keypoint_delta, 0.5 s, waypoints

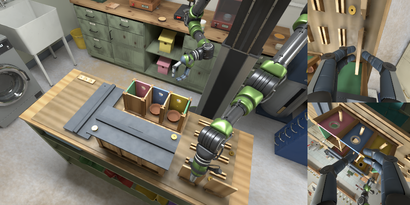R 163 701 756, -53 71 -47, 81 58 -5, 22, tips 0 -20 145, 12 19 147, -12 19 146. L 210 780 234, 5 99 10, -41 11 -91, 14, tips 0 16 145, 12 -16 146, -12 -15 146. Base. Camera 936, 3 78 62, 100 -4 0

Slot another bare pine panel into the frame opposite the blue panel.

R500500500504503500496497500t500499500i500499500m500500500 L500507500503499508497501493t500496501i500505501m500505500 B500500500
